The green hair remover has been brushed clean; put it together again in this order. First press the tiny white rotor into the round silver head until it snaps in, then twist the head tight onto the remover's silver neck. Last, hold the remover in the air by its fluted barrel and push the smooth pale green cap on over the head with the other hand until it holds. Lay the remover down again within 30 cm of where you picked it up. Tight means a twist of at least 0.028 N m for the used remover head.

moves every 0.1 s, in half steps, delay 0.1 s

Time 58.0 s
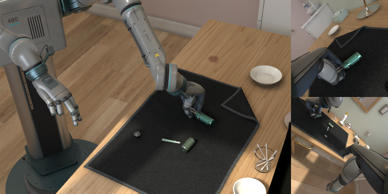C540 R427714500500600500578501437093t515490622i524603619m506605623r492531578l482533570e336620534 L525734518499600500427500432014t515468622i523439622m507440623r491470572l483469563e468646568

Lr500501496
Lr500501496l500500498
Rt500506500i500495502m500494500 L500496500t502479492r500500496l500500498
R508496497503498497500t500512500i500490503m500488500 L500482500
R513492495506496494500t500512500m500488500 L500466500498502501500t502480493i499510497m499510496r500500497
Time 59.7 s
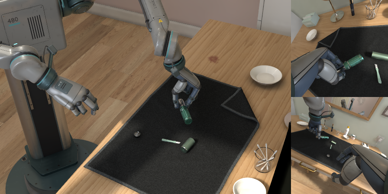C540 R448705496526592529585492449040t515518622i524573623m506573623r492531577l482532569e331646512 L514723514466592483408463484012t514468622i524441622m506441622r492472565l483469556e481634595

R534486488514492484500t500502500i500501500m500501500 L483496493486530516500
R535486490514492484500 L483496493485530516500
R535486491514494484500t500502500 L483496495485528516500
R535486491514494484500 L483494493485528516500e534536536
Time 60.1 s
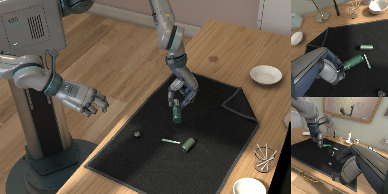C540 R456702494534585539587487453040t515520622i524575623m506575623r492531578l481532571e335657507 L509721513452586482412453509012t514468622i524441622m506441622r492472565l483469556e487639603

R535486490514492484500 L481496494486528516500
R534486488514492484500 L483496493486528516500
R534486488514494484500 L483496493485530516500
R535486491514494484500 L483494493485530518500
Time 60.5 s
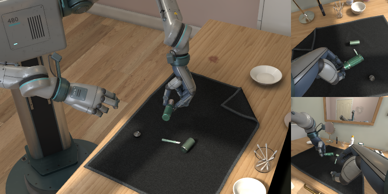C540 R463698492540577550588482456040t515520622i524575623m506575623r492531578l481532571e341666505 L505720511439578485423445532012t514468622i524441622m506441622r492472565l483469556e493646609

R535486491514492486500 L483496493485528518500
R533490490512494487500 L482496492485528516500
R531494493510496488500 L482496492486528516500
R533498497509496490500 L480494492486528516500
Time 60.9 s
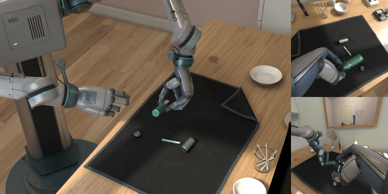C540 R470695490545568558588478458040t515520622i524575623m506575623r492531578l481532571e348672505 L501718510428569491437442552012t514468622i524441622m506441622r492472565l483469556e496652610

R533508498506496494500 L480494492486528514500
R533514503504498494500 L483496493486526514500
R525516504 L487496494488522513500
R518516504 L487496494490520512500
